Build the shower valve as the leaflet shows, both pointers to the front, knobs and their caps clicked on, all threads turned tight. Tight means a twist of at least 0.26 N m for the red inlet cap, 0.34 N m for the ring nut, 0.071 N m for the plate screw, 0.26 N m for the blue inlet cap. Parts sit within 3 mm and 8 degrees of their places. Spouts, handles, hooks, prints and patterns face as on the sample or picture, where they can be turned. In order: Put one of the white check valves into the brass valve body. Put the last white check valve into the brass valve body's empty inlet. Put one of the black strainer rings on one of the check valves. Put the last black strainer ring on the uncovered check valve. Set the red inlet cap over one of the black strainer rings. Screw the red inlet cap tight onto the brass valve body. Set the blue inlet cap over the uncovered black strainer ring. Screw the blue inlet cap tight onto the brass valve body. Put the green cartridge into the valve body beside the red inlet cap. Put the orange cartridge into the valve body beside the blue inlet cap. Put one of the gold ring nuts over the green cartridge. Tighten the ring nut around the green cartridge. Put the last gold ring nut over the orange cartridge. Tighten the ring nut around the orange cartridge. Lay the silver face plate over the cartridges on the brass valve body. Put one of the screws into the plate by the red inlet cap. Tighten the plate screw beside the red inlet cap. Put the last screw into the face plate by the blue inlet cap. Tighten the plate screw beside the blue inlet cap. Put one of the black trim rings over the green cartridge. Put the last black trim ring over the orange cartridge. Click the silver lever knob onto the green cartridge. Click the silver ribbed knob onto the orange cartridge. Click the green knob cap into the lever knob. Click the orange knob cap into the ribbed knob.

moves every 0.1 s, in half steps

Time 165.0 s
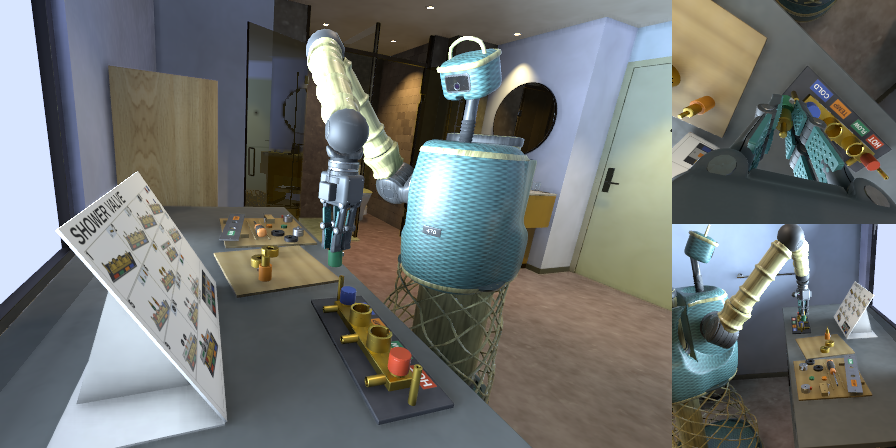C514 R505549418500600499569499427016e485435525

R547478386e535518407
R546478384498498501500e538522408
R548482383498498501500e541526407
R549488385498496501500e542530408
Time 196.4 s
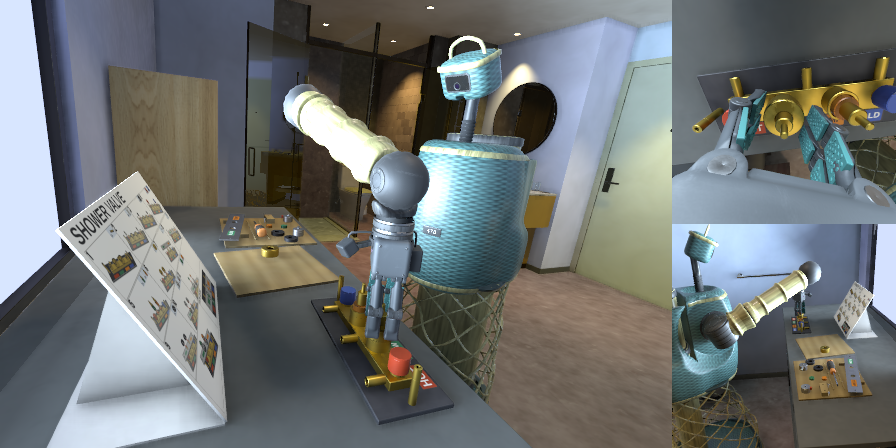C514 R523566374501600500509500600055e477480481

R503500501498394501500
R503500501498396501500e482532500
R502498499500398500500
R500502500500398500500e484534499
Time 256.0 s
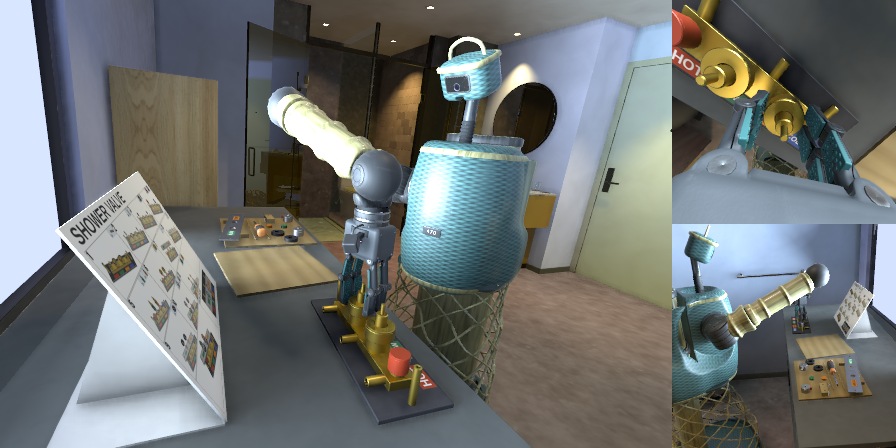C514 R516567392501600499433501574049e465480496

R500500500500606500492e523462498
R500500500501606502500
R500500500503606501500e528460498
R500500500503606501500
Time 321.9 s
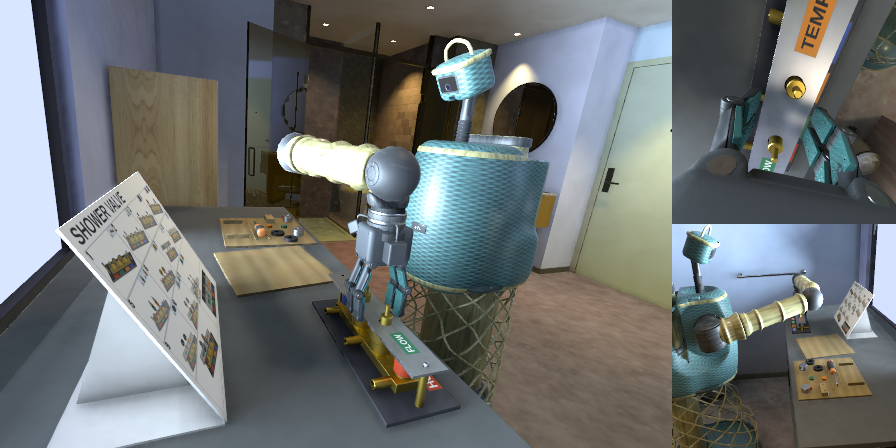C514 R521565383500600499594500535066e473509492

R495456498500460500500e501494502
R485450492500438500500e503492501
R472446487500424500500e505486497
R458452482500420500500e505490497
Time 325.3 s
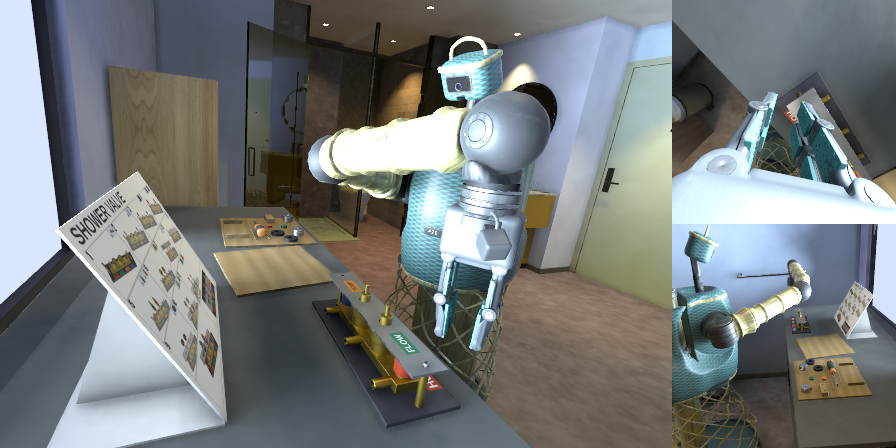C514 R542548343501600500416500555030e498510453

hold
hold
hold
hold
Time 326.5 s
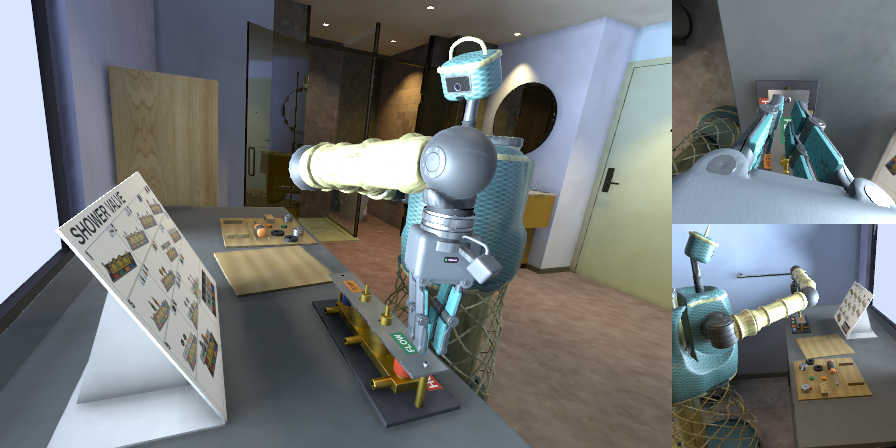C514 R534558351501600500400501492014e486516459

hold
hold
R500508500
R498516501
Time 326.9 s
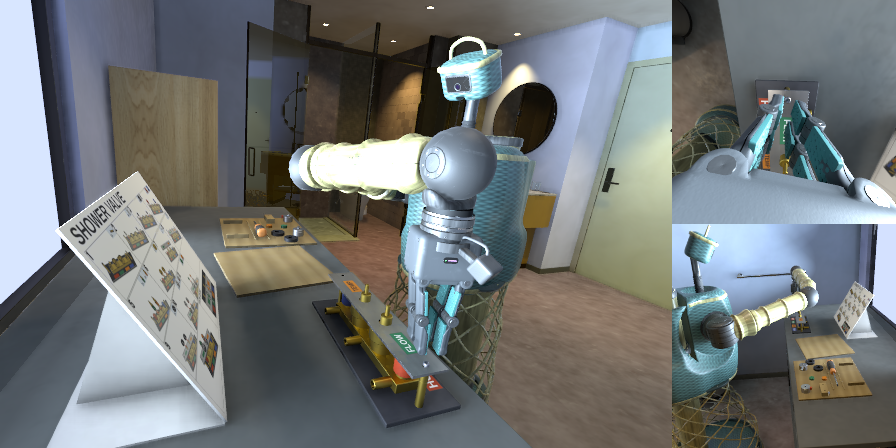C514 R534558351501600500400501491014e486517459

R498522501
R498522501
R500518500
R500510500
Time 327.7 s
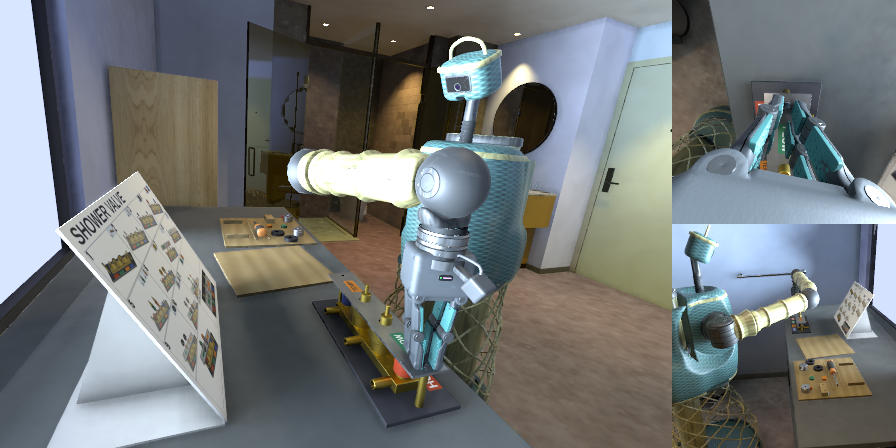C514 R534564351501600500401501490014e485519459

R497506499500470500500
R497504499500478500500
hold
R500504500500498500500
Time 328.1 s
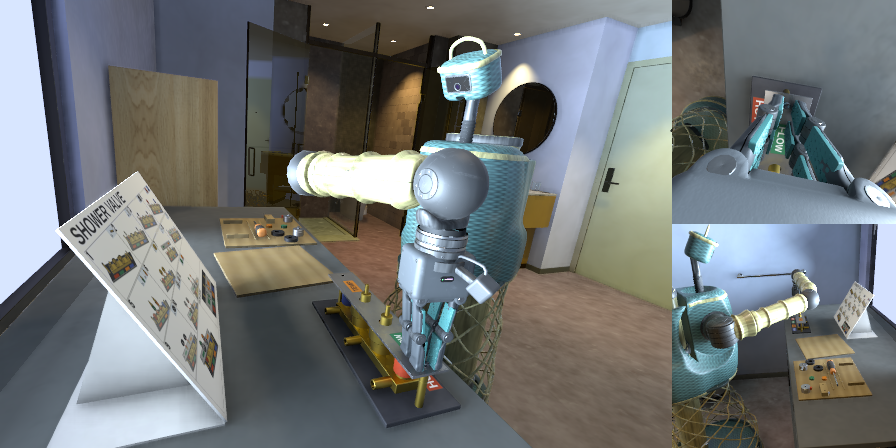C514 R533564351501600500403500477014e485520459

hold
R500502500500502500493
R503502501500516500493
R505500502502532499493e502502499
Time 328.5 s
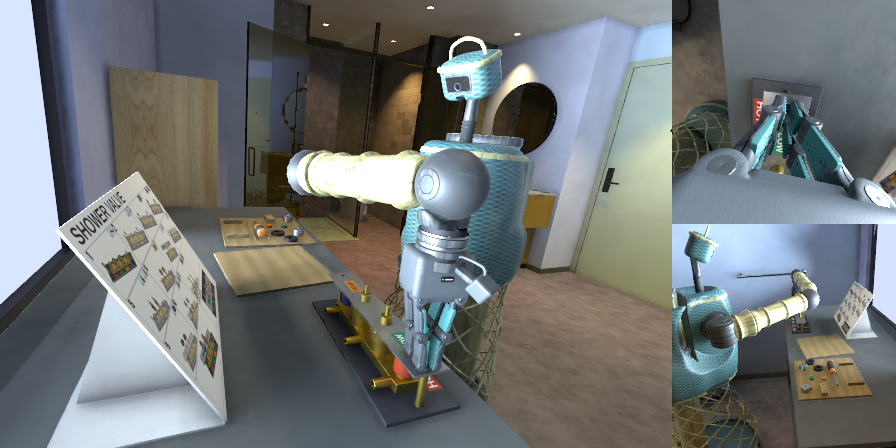C514 R534564351501600500401501484008e485519459

R504498500502550499500
R509498500500566500500
R510500497500584500500e508446503
R512502497500598500500e521400503
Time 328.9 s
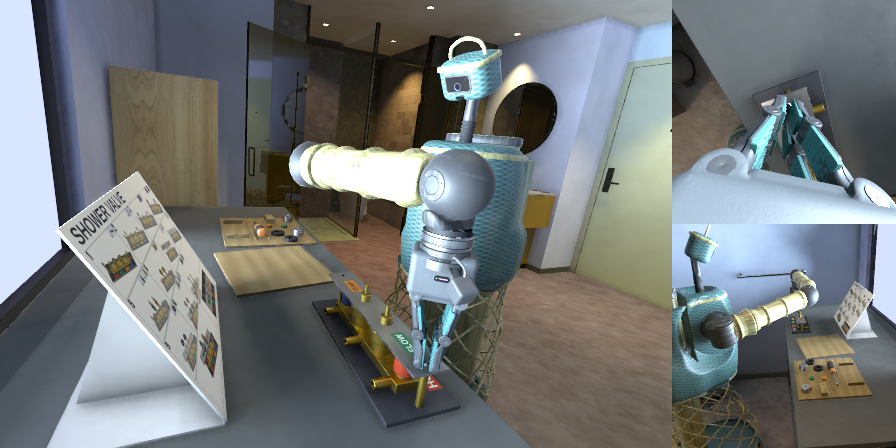C514 R536564350501600500408501538008e486514459

R511502495501604502500e531392505
R507502492501602502500
R505502491501604502500
R504504489503606501500e533456495
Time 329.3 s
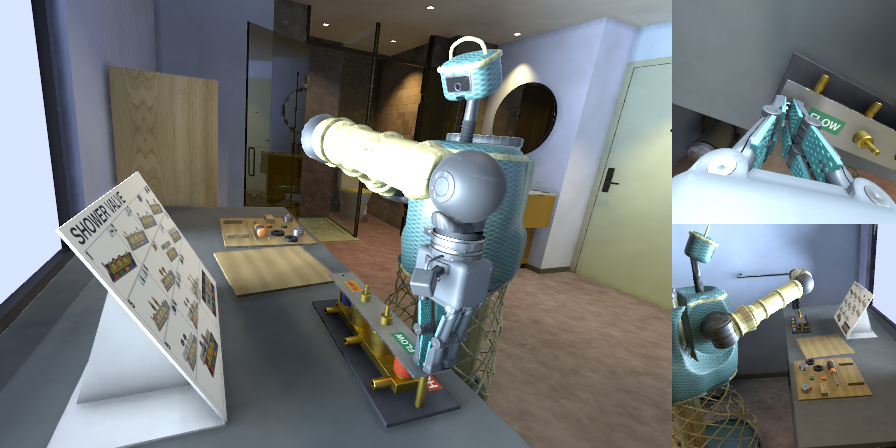C514 R538564349501600499453501588008e492498459

R499504489503606501500e535456494
R497504488501608502500e529468495
R495504489501608502500e524478495
R491504491501608502500e522480496
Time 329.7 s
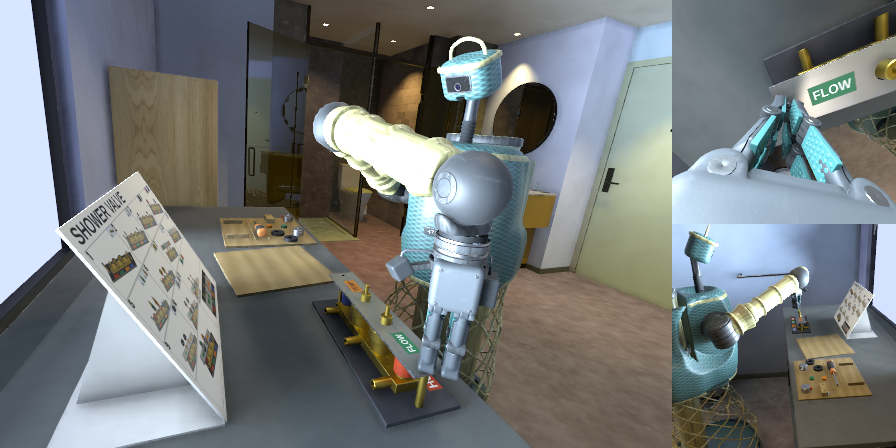C514 R538563345501600499541500591008e499491458

R489504492501606502500e521480497
R486506494501608502500e519482498
R485506496503608501500e519482498
R484506499503608501500e517480498
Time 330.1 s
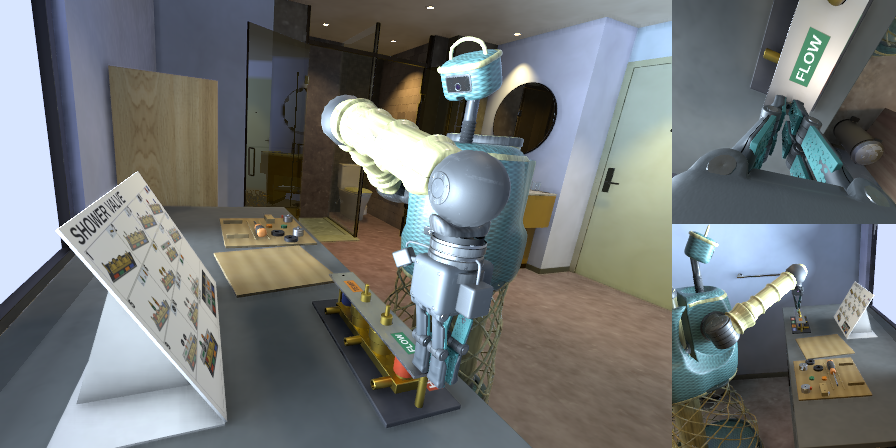C514 R536563343501600499594499533008e504486457

R483506502501604502500e516478501
R485506505502596504500e512482503
R486506507504592503500e506488504
R485506510503594501500e506484504
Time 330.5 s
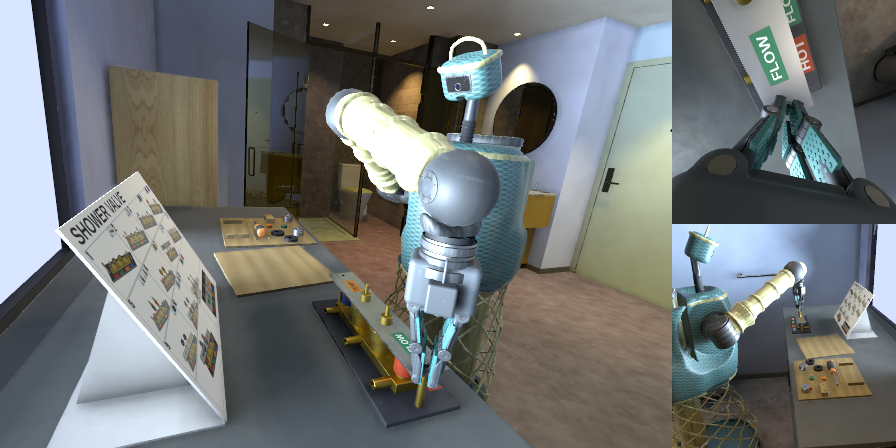C514 R533563343501600499595499469008e506483458

R486506511503600501500e512476506
R486506513504606503500e516472506
R488506517504606503500e520468508
R491508518504604503500e524466508
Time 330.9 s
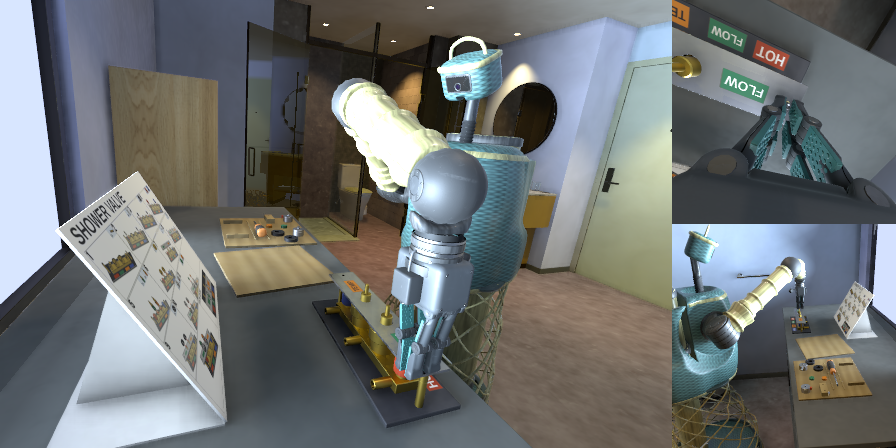C514 R531563345502600499535499406008e509476459

R493508517504604503500e528466507
R495508518504606503500e531466505
R498508519504608503500e538466504
R499508516504600503500e539468503
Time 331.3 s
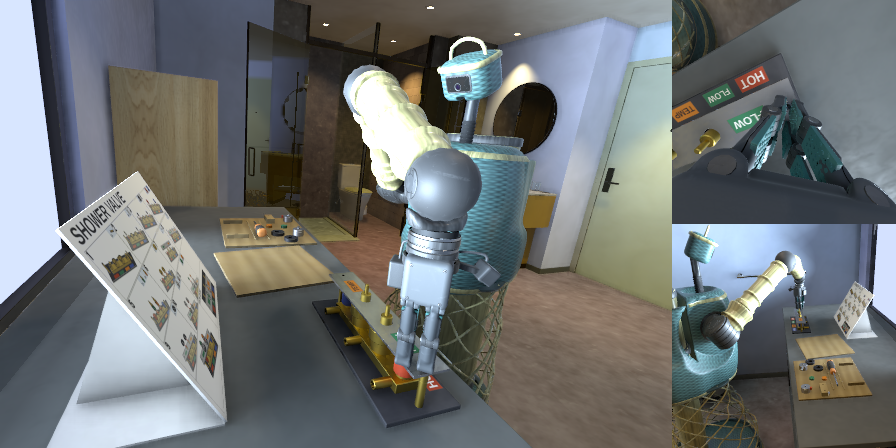C514 R531563348502600499457500410008e516468461

R500508513504588503500e538474501
R498508510504562503500e529484499
R496508506504528503500
hold
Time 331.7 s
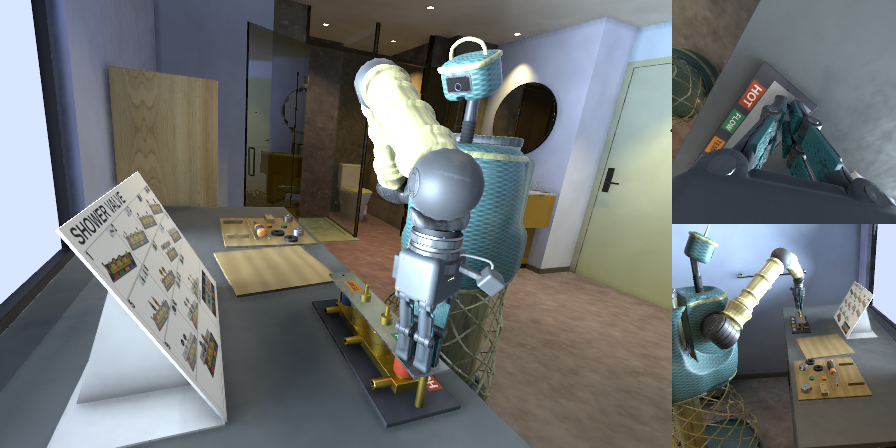C514 R532563349501600499427501431008e521464462

hold
R491508500501460502506
R490508494501420502500
R491508491503402501500e461538492
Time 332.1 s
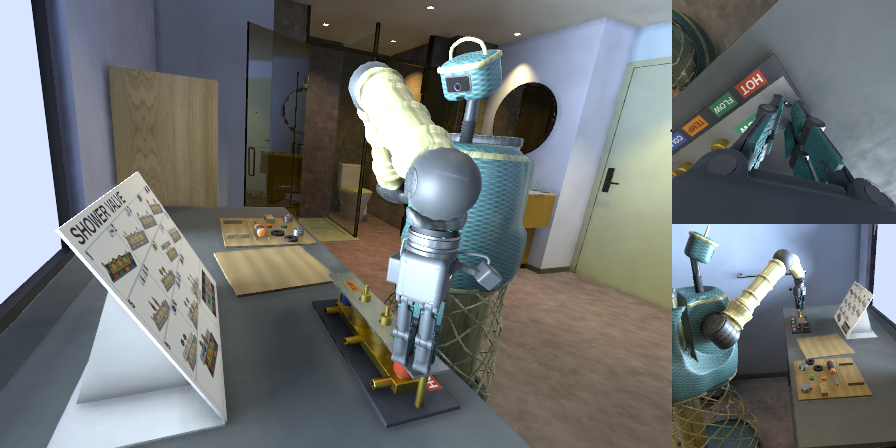C514 R531563348501600499457500409014e519466461

R498508487502392499500e458544491
R504508485500388500500e466542490
R508508485500386500500e468546489
R511508486502388499500e469552486
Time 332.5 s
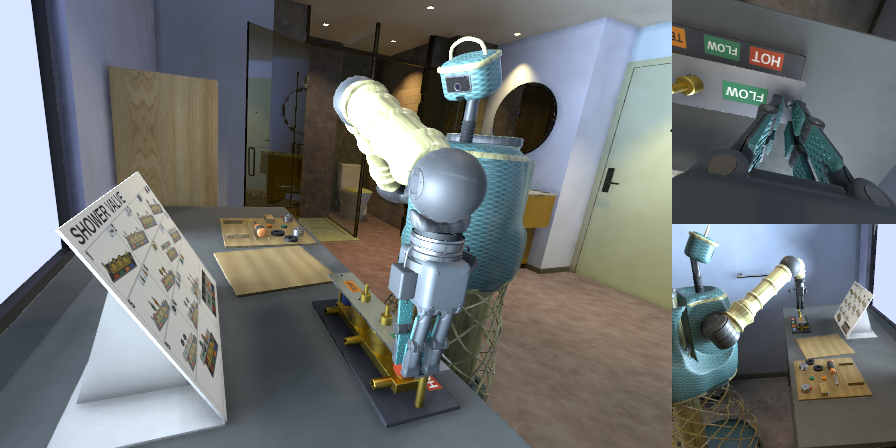C514 R531563345500600500538499407014e510475460

R512506488502390499500e474546488
R514506491500392500500e481538489
R514506493499390498500e485532492
R513506496502388499500e486532494
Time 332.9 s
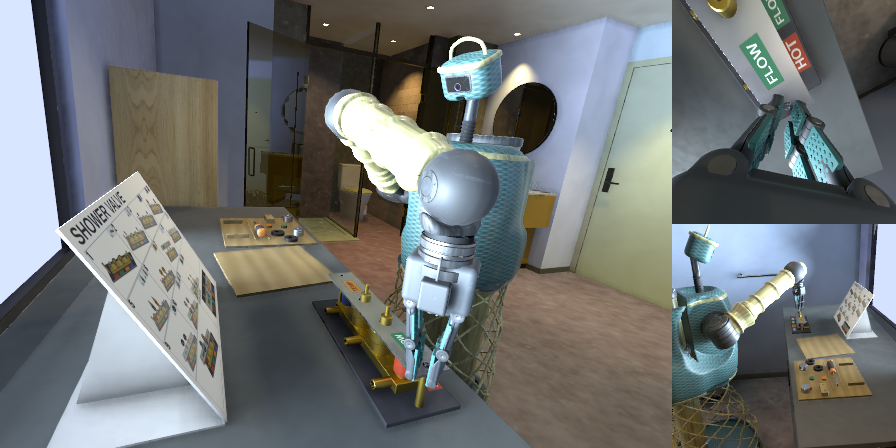C514 R533563343500600499593499464014e506483458

R513506498500388500500e484530494
R514506502499388498500e482528495
R515506504501388497500e484526499
R516504506500388500500e484524499
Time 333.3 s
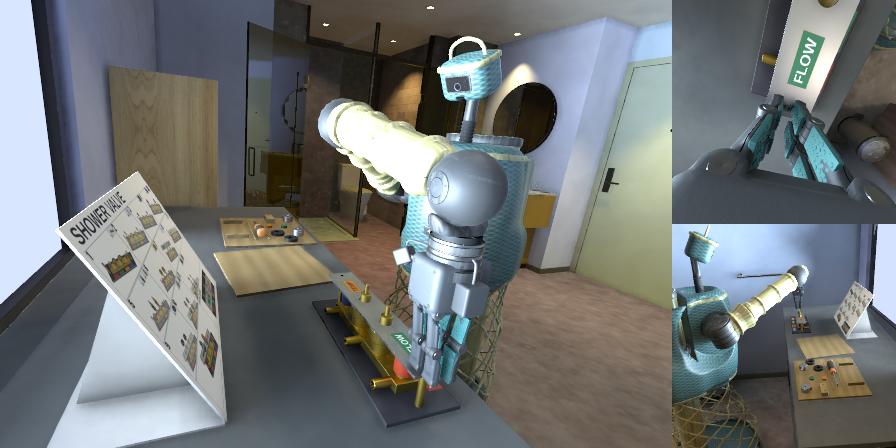C514 R536563344500600500589500546014e502488457

R515504508500388500500e480524501
R512504510499388498500e478522504
R506504513499390498500e478520504
R505504515501390497500e478522504
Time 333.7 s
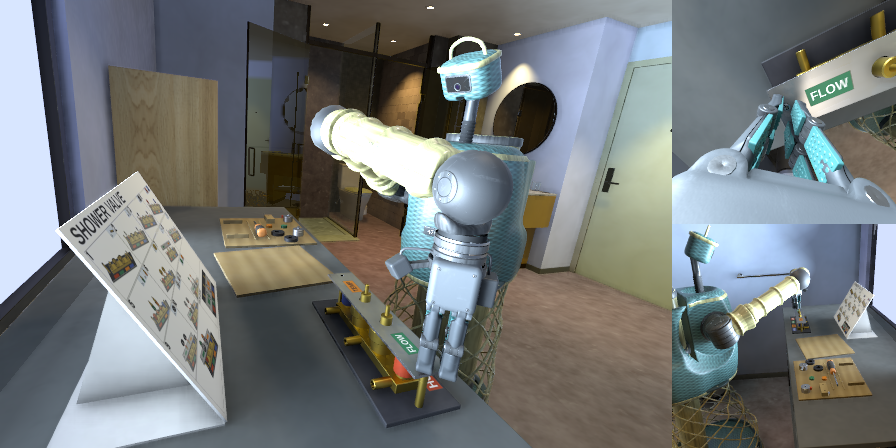C514 R538563346500600499525501597014e498493458

R504504513501392497500e478522504
R499504512500396500500e478522506
R497504512500396500500e478522506
R497502512501394497500e478522506
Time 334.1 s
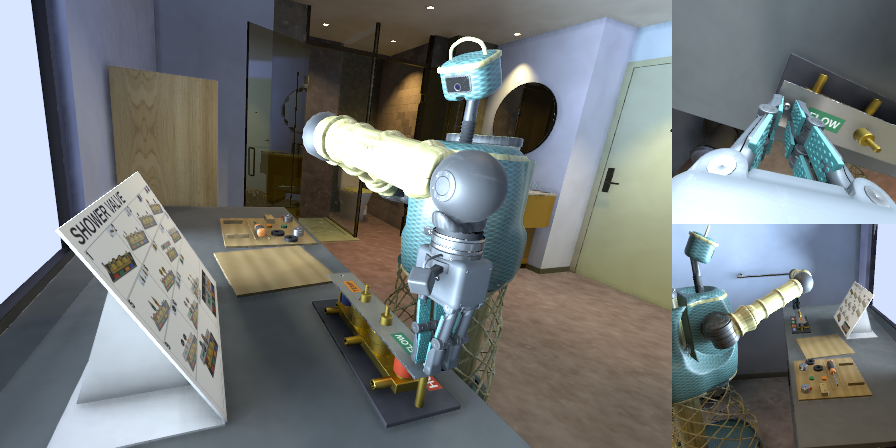C514 R538564348500600499457501590014e493497459

R492502511501394497500e478522506
R491502509501396497500e480524505
R489502505500408500500e486520502
R490502503500424500500e490516503
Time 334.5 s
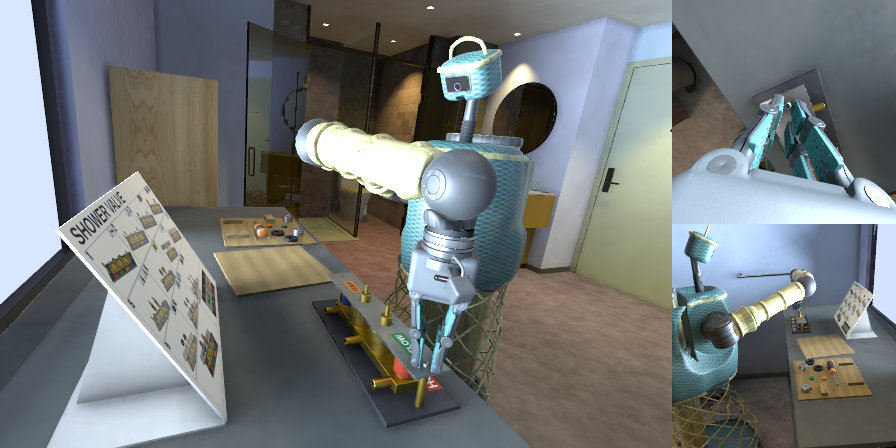C514 R536564350501600500406501535014e489501461

R494502501500450500500e494512501
hold
R500502500502496499500
hold
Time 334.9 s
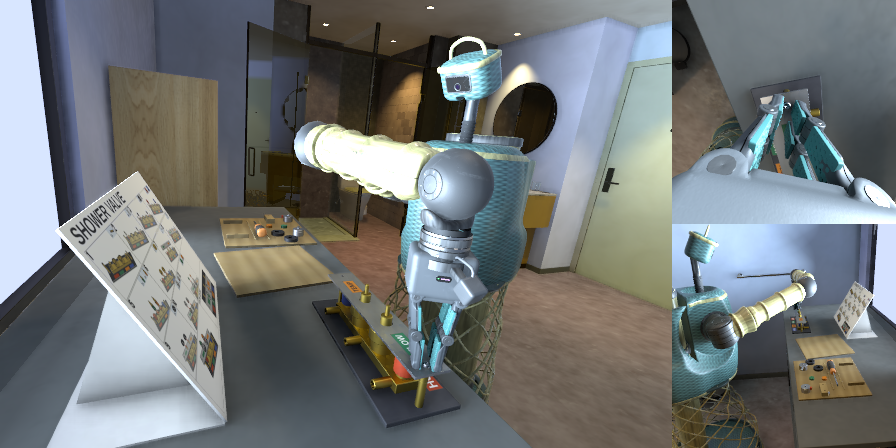C514 R535564351501600500401501513014e488502461

hold
R504500500500516500486
R506500499500534500500
R508500498500552500500
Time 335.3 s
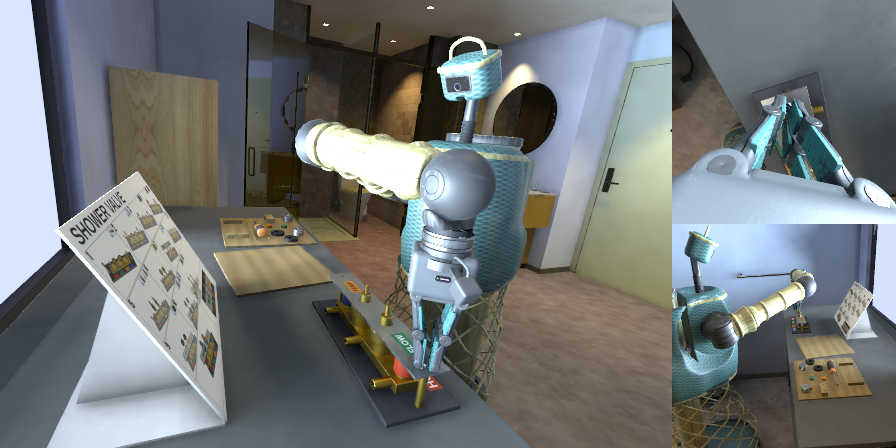C514 R535564350501600500403501525008e489501461

R507500497500566500500e508490498
R508500494500582500500e511492495
R510502493500596500500
R506502490501600502500
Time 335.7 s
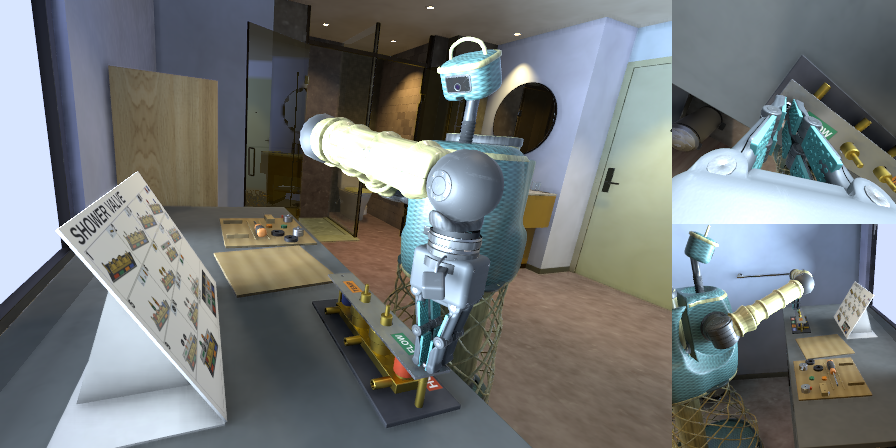C514 R538564349501600499442501582008e492498460

R506502488501602502500
R503502488501606502500
R500502487501606502500e525480492
R497502488501608502500e522484494
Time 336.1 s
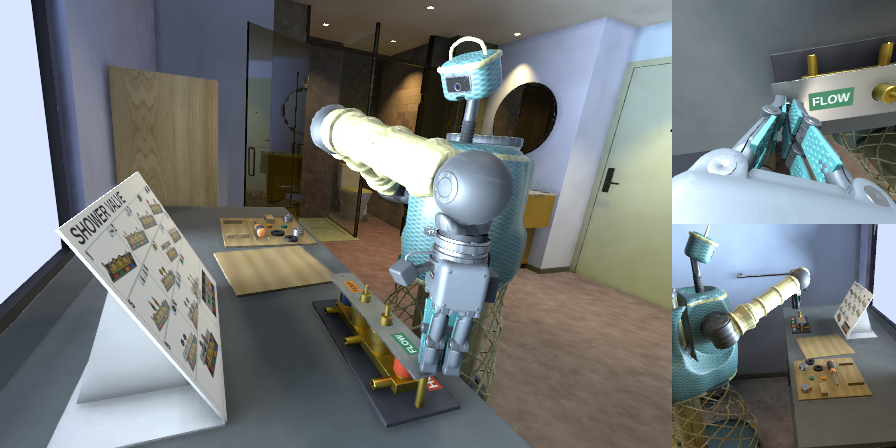C514 R538563346501600500519500598007e498492458

R495502489501608502500e521482497
R491502491501608502500e521482497
R489504492501608502500e521480497
R487504495501608502500e521478497
